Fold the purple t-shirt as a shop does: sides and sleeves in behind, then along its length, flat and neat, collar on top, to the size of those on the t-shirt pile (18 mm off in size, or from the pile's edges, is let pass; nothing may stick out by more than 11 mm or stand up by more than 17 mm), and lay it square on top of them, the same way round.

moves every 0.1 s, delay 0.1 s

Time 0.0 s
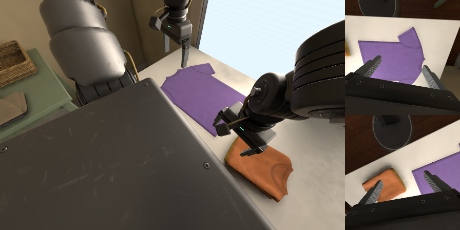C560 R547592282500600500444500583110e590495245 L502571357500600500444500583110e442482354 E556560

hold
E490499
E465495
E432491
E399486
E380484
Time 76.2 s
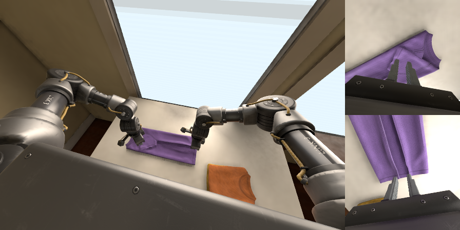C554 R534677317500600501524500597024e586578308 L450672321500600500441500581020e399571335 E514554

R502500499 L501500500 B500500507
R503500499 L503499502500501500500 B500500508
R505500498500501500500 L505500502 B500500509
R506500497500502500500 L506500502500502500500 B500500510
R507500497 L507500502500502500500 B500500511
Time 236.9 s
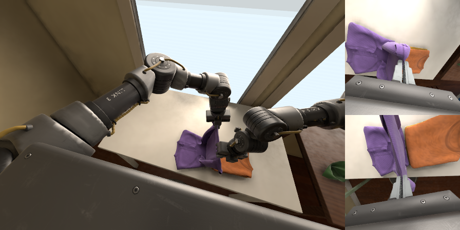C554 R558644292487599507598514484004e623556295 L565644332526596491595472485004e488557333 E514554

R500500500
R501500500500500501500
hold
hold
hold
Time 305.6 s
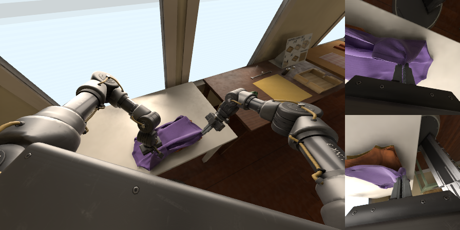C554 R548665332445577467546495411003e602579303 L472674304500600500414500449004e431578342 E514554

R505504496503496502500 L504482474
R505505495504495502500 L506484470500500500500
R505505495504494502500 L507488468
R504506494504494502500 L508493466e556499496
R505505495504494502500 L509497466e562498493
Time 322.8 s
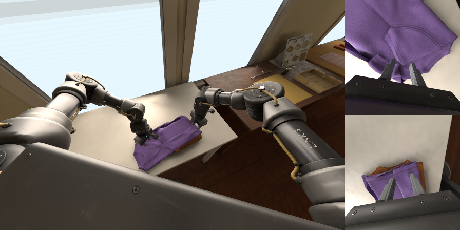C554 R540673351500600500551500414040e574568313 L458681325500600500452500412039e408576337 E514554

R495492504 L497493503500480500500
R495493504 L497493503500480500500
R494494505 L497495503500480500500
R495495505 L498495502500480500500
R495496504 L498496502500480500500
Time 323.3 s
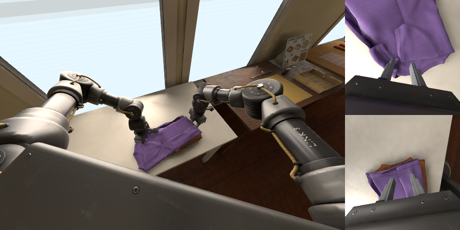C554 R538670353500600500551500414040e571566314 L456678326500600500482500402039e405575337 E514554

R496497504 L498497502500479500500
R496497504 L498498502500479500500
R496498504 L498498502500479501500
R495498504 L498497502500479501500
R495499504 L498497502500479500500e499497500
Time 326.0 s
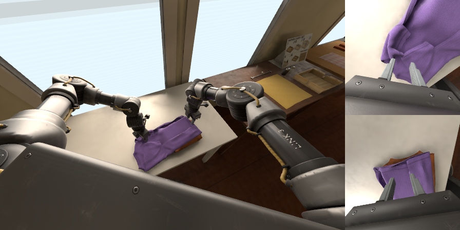C554 R531668359500600500551500414040e560569313 L454676329500600500577500436039e401576334 E514554

R502499499 L502500500 B500500507
R504499499499501500500 L503500501500501500500 B500500508
R506499499 L505500502 B500500510
R508500498500502500500 L506499502500502500500 B500500512
R509500497500502500500 L507499503 B500500513
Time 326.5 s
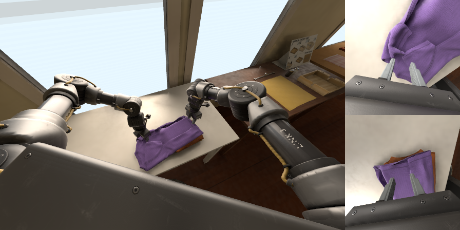C554 R533668359500600499550499413040e562568314 L455676330500600500576500435039e402576335 E514554

R511500497500503500500 L509500503500502500500 B500500514
R513500497 L511500504500503500500 B500500515
R515500496500503500500 L512500504500503500500 B500500517
R516500495500503500500 L512499504500503500500 B500500518
R516500494500504500500 L513500504500503500500 B500500519
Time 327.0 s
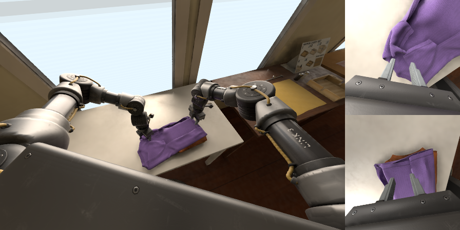C554 R539668357500600499546500411040e569568314 L460676332500600500574500432039e407577336 E514554

R517500494500504500500 L514500504500504500500 B500500521
R519500493500504500500 L516500504500504500500 B500500522
R520500493500504500500 L517499505500504500500 B500500522
R521500492500504500500 L519500505500504500500 B500500523
R523500491500505500500 L520500505501505500500 B500500524
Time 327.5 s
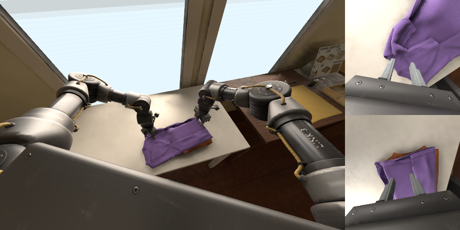C554 R548668354500600500540500408040e579567313 L467676334500600499569500428039e414577339 E514554

R523500490500505500500 L520500504501505500500 B500500525
R523499490500505500500 L520499504500505500500 B500500525
R523499489500505500500 L520500504500505500500 B500500526
R524500488499505500500 L521500504500506500500 B500500526
R525500487499505500500 L522500503500506500500e524499504 B500500526
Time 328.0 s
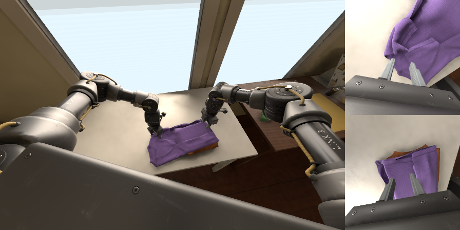C554 R558668350500600500533500405040e592566310 L476676336500600500563500423039e423578340 E514554

R525500487500505500500e525496492 L524499503500506500500e525497505 B500500526
R526500487500506500500 L523500503500505500500 B500500526
R525500486500506500500 L523500503500505500500 B500500526
R524500486500506500500 L522500502500505500500 B500500526
R523500486500505500500 L523499501500506500500 B500500525
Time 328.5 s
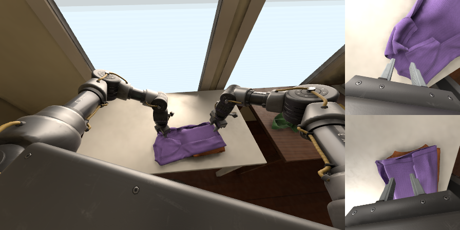C554 R570668344500600500524500403040e604565306 L487675337500600500556500417039e434577342 E514554

R523500485500506500500 L523499501500506500500 B500500525
R523500484500505500500 L523500501500505500500 B500500524
R522500484500505500500 L522500500500505500500 B500500524
R522500485499505500500 L522500499500505500500 B500500523
R521500485499505500500 L521500499501505500500 B500500523
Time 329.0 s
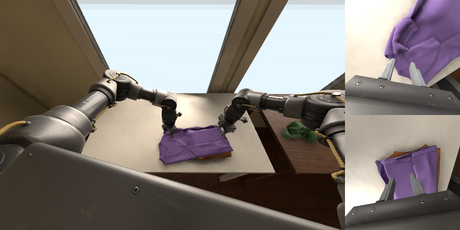C554 R581668337500600500515500401040e615565300 L498675338499600500548500413039e445577342 E514554

R520500485500505500500 L521500499501505500500 B500500522
R519500484500505500500 L520500499500505500500 B500500521
R518500485500505500500e517497487 L519500499500505500500 B500500519
R518500485500505500500e516496488 L518500498500505499500 B500500518
R517500486500504500500 L518500498500505499500 B500500516
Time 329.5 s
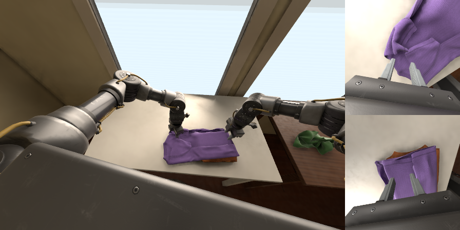C554 R590668330500600500507500400040e624564293 L507676338499600500541500409039e454577341 E514554

R515500486500504500500 L516500498500504500500 B500500515
R513499488500504500500 L516499498500503500500 B500500514
R512499488500504500500 L514500498500503500500 B500500513
R510500489500503500500 L513500498500503500500 B500500511
R510500490500502500500 L511500498500503500500 B500500509
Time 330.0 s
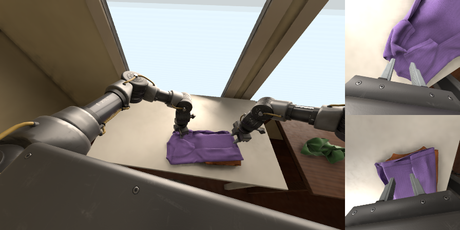C554 R597668324500600500501500400040e631563287 L515675337500600500535500406039e462577339 E514554

R509500491500502500500 L510499498500503500500 B500500508
R508500492500502500500 L508499499 B500500507
R506500494500502500500 L507500499500502500500 B500500505
R505500495500502500500 L506500499 B500500503
R504499495 L505500498
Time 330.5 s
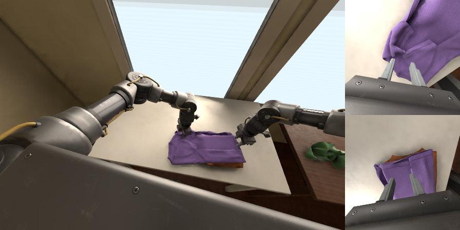C554 R600668320500600500497500400040e634563284 L519675336500600500532500405039e466577338 E514554

R503500496500501500500 L504500498500501500500
R503500497 L503500499
R502500498 L502500500
hold
hold
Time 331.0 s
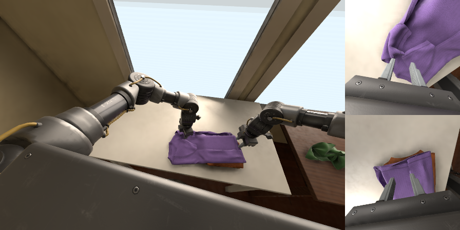C554 R602668319500600500496500400040e636563282 L520675336500600500531500405039e467577338 E514554

hold
R500500504500500500496 L500500500500496500496
R500500508 L500500501500492500500
R500500513 L500500501500488500500
R500500514 L500501502500486500500
R500500516 L500501502500484500500
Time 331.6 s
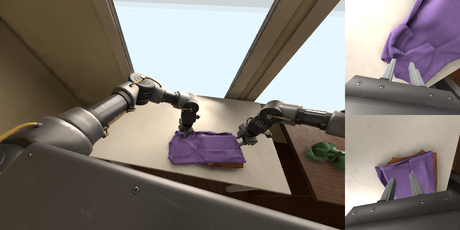C554 R602668322500600500496500400036e634563284 L521675336500600500541500409035e467578338 E514554

R500500516 L501501502500482500500
R500500517 L501501501500481500500
R500501518 L500502501500480500500
R500501518500501500500 L500503502500480500500
R500501518 L500503502501479500500
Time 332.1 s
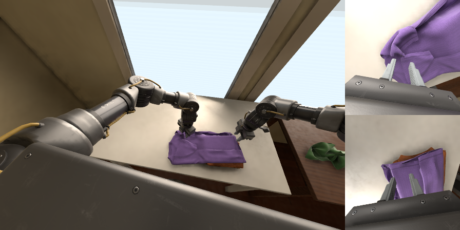C554 R602668330500600500496500400036e629564289 L521676337500600499566500425035e466581337 E514554

R500501517 L501503502501479500500
R500501516 L501503501500478500500
R500502515 L500503501500479500500
R500503515 L500504501500480500500
R500506514 L500505501500481500500
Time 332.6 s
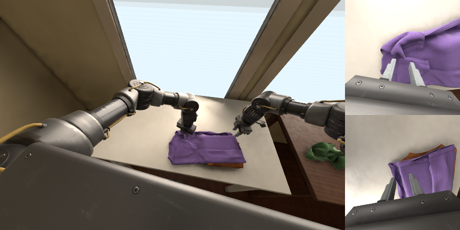C554 R602669338500600500495500400036e624565293 L521677338500600500588500452035e466584336 E514554

R499509513 L500506500500482500500
R499512512 L500506500500483500500
R500514511 L500507501500484500500
R500514509 L500508501500485500500
R500514508 L500507500500486500500
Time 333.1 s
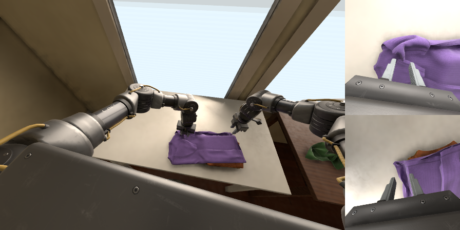C554 R602674343500600500495500400036e618570297 L521681338500600499598500479035e466588334 E514554

R500512508 L500506500501488500500
R500510506 L499505500501490500500
R500506503 L500504500500494500500
R500503501
hold
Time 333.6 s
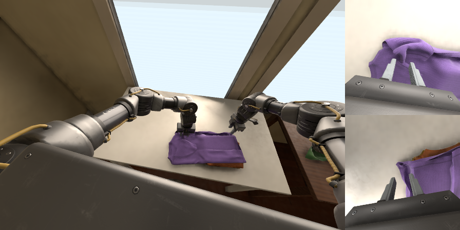C554 R602679346500600500495500400036e614573298 L521683338500600500600500495035e466590333 E514554

hold
hold
R499505501500500500494 L500503499500500500496
R498511501 L500507499
R498517501 L500511498
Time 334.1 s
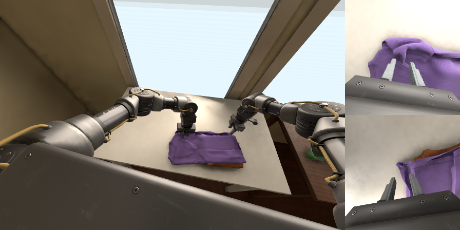C554 R602681347500600500495500400030e613574299 L521684338500600500600500495032e466591332 E514554

R498520501501501500500 L500513498501500500500
R499522502 L500514498
R499523501 L500514499
R499520501 L500513499
R499518499 L500511500
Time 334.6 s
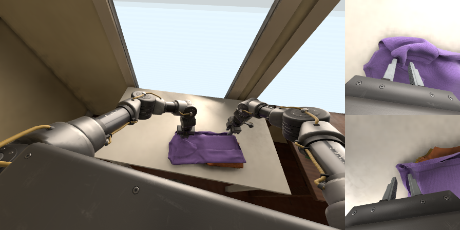C554 R601691347500600500494500400030e607582299 L521690337500600500600500495031e468594330 E514554

R499510500 L500507499
R500505499
hold
hold
hold
hold
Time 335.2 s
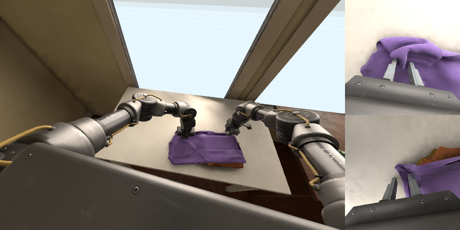C554 R601693347500600501495501400030e605584299 L521692337500600500600500495031e468595329 E514554

R500500497499499499495 L499500501500499500495
R500500494
R499500493499499500495 L500500500500499499495
R499500494500500500495 L500500499500500499495
R500500496
R500500498500500500495 L500500500500500500495
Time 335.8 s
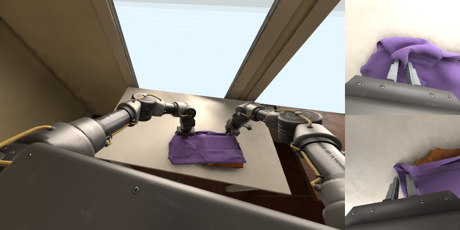C554 R601693345501600500495500400020e607584298 L521692337501600500600499496021e467595330 E514554

hold
R499499499500500500495 L500500500500500500495
hold
R500499500500500500497 L500500500500500500497
R500500500
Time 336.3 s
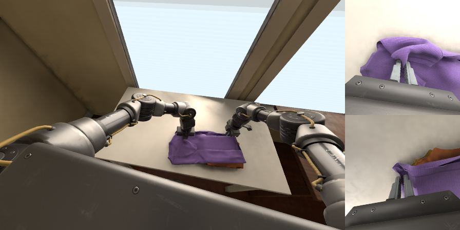C554 R601693344501600500495500400004e608584298 L521692337501600500600499496007e467595329 E514554

R500500500500500500497 L500500500500500500497
hold
R500500500
R500500500500500500504
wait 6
R500497501 L499495501
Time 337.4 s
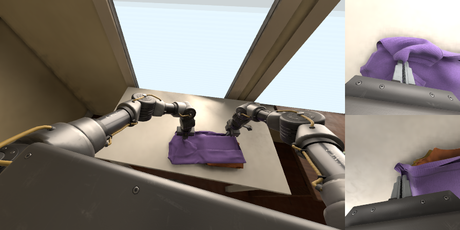C554 R601693344501600500495500400003e607584298 L521692337501600500600499496004e467595329 E514554

R500494503 L499489502
R500490504e502490503 L499482504
R500489504500500501500e503489503 L499480505499501501500
R500487504 L498477508
R501485504 L498475510
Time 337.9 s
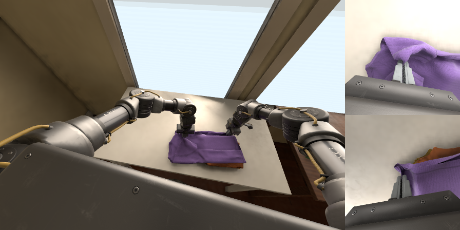C554 R601689346500600500495500400003e609580299 L521685339500600500600500495004e466591332 E514554

R501483503 L497472516e497476512
R501481503 L497470521e499470513
R501480502 L495469525e499469513
R500481501 L495471524
R500481500 L495475521
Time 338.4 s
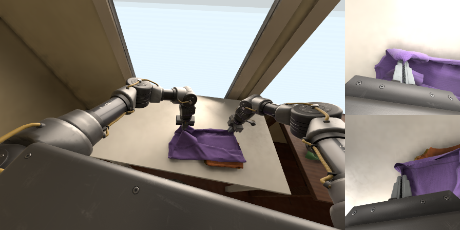C554 R601681347500600500495500400003e612574299 L519672349500600500600500495004e465579338 E514554

R500483498 L496478516e498481507
R500484495 L497483511e499482506
R500486492 L498485509e499482505
R500488490 L497489506
R501490491 L498491504
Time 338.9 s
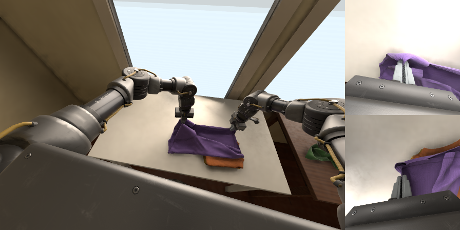C554 R601674345500600500495500400003e617569297 L518664354500600500600500495004e464572341 E514554

R500494494 L498495502
hold
hold
hold
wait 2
R499499499 L500496495
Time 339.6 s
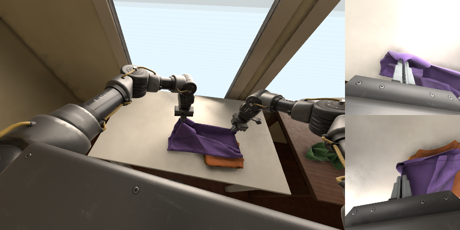C554 R601672343500600500495500400003e619567296 L517662355500600500600500495004e463571341 E514554

R499497498 L500493491e499491503
R499496497 L500490487e498486504
R499496497 L499490484e498484504
R500496497501501500500 L499488481e498483504
R500496496 L499488479e498486503
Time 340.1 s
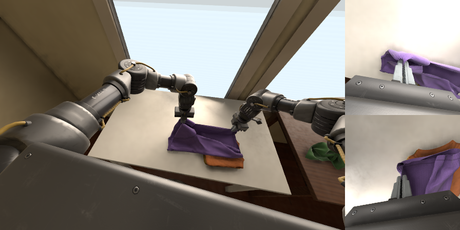C554 R601671342500600500495500400003e620566296 L517658349500600500600500495004e462565343 E514554

R499496496 L500488478500500500500e499487502
R499496496 L500487475e501484502
R499497495 L500487471e503485501
R500498495 L499486468e504483501
R500498495 L500487466e505483500
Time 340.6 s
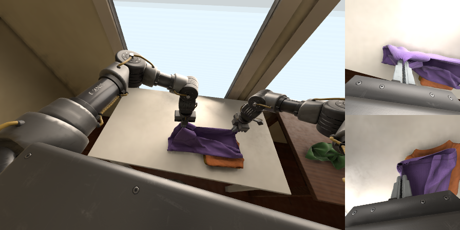C554 R601670340500600501495501400003e622565294 L517653337500600500600500495004e463558343 E514554

R499499495 L499490466e508488499
R500499496 L499494468e508496498
R500500496 L498499472e507501498
R500501496 L498504477
R499499497 L499507483
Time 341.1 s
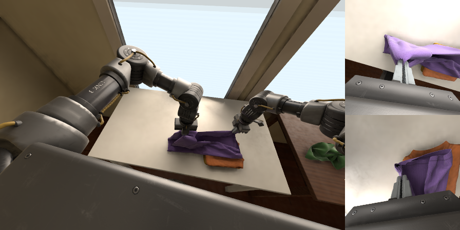C554 R601669338500600501495501400003e624565293 L517650323500600500600500495004e466555343 E514554

L500509489
R500500499 L500512496
R500502499 L499515501
L499517503
R500502499 L499518504
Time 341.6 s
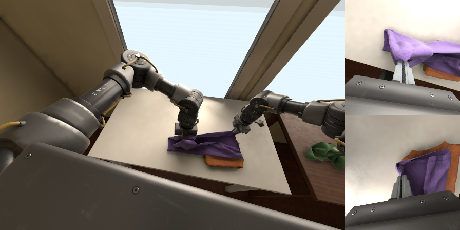C554 R601669338500600501495501400003e624565293 L517656320500600500600500495004e467560342 E514554

R500502499 L500518505
R500502499 L500517507
L500516507
R500501500 L500510505
L500504502
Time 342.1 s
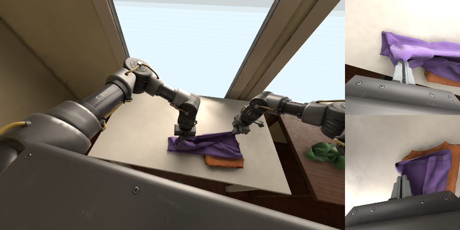C554 R601670338500600501495501400003e624565293 L517664323500600500600500495004e466566341 E514554

hold
hold
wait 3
R500500501 L500497506
R500500503 L500493514
R500501505 L501492521
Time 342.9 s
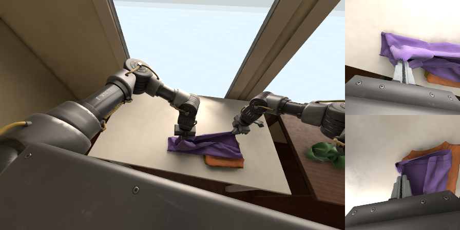C554 R601670338500600501495501400003e624566293 L517663324500600500600500495004e466565342 E514554

R500502506 L501493524
R500503506499500500500 L501495526
R500504507 L501496529
R500505508 L500499530500499500500
R500507510500499499500 L500503534
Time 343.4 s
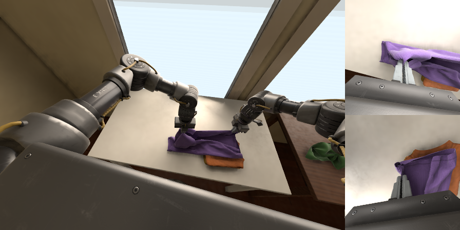C554 R601671341500600500495500400003e621567295 L517660336500600500600500495004e464562342 E514554

R501510512 L500510536
R501513513 L501517537
R500515511 L501523532
R500516509 L502526526
R500517506 L502528520
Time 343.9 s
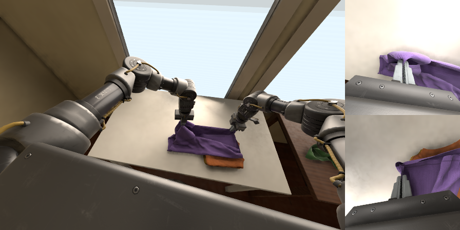C554 R601677346500600499496499400003e614572298 L517667352500600499600500496004e468567340 E514554

R501518504 L502529515
R500518503 L501530510
R500518502 L501529506
R499516501 L501527502
R500514499 L501524500501500500500
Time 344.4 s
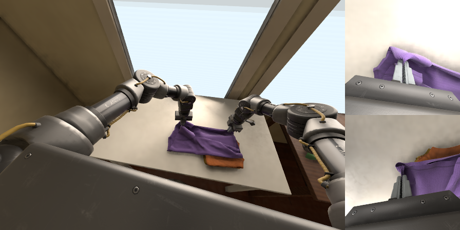C554 R601685348500600500496500400003e608579300 L518681358500600499600500496004e474577335 E514554

R499512498 L501521498
R500510497 L500519496
R499509497 L500516495
R500507497 L500513495
R499505498 L500507497
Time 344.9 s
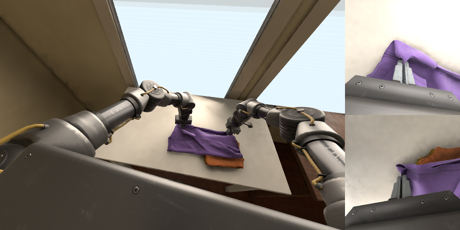C554 R601691347500600500496500400003e606582299 L518690357500600500600500496004e476584332 E514554

R500502499 L500503498
hold
hold
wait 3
R500500501500501501516 L500500500500501500520
R500500502 L501500501
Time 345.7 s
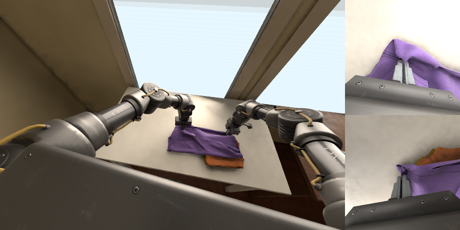C554 R601691347500600500495500400003e606583299 L519692356500600500600500495004e477584331 E514554

R500500503
L501499500
R500499501
hold
hold
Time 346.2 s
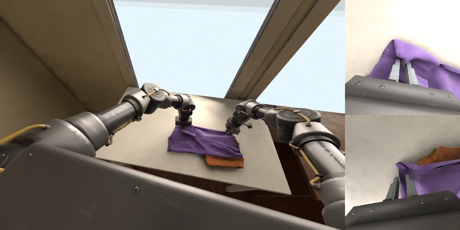C554 R601691347500600500495500400019e605583299 L519691356500600500600500495024e477584331 E514554

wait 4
R500494500501500500517 L499495500
R500487500 L499490499
R500480500 L499485500
R500476499 L500484498
R500473498e514477500 L499483499e494484509
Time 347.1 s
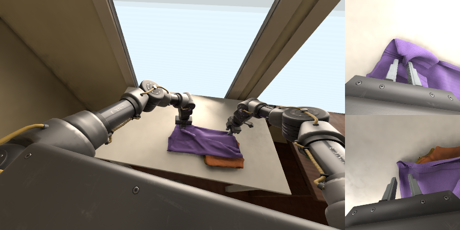C554 R601686348500600501495501400036e610578299 L519688356500600500600500495024e474581334 E514554

R500471496 L500484496
R500468485 L500483494
R502466473 L500484491
R503472464500499500500 L501487490
R503481460 L501492488
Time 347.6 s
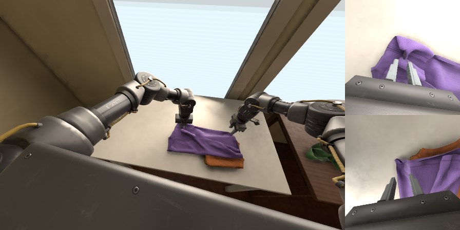C554 R601672341500600501495501400036e623566293 L519680354500600500600500495024e472574337 E514554

R502492459 L501497489
R501497460 L501500491
R499500461 L501502492499499499500
R499501462e518498481 L501503492
R499500465 L501503494
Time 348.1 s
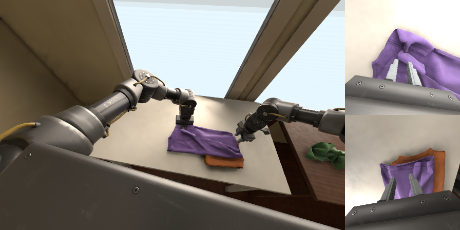C554 R602669322500600501495501400036e635565282 L519679349500600500600500495024e470575338 E514554

R499500471 L501504494
R500500481
hold
hold
R499500500
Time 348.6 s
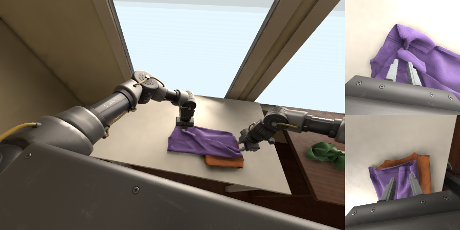C554 R602669313500600501495501400036e639564278 L520680347501600500600499496024e470575338 E514554

L500500500
R500500499500500500494 L500500500500498500516
R500500500 L500500500500495500500
L500500500500491500500
R500500501 L500500501500489501500
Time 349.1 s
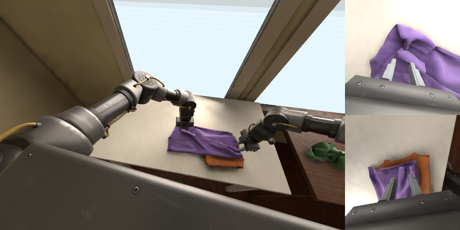C554 R602669313500600501495501400030e639564278 L520680348501600500600499499040e470576337 E514554

L499500501500487501500
R501501500 L500499501500486500500
R501501500 L499500501500484500500
R501502500 L500500501500483500500
R500502501499500499500 L500501501500482500500
